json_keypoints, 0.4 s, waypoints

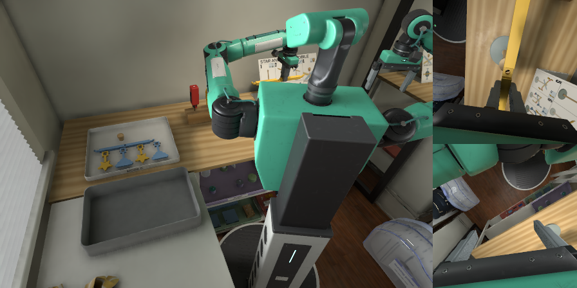R 260 -299 468, 0 0 -100, 0 100 0, 110. L 612 -12 308, 1 0 -100, 92 40 1, 17. Base. Camera -594 240 890, 75 5 -66, 9 -100 2
{"right": {"points": [260.1, -298.4, 587.6, 260.1, -363.8, 467.8, 260.2, -233.8, 467.3]}, "left": {"points": [610.5, -12.6, 428.2, 628.6, -4.7, 308.4, 594.8, -19.6, 308.0]}, "base": [0.0, 0.0, 0.000]}

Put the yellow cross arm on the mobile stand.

{"right": {"points": [260.2, -298.2, 587.6, 260.2, -363.6, 467.8, 260.3, -233.6, 467.4]}, "left": {"points": [607.8, -12.1, 419.8, 618.3, -7.6, 299.9, 599.5, -15.8, 299.7]}, "base": [0.1, 0.2, 0.000]}
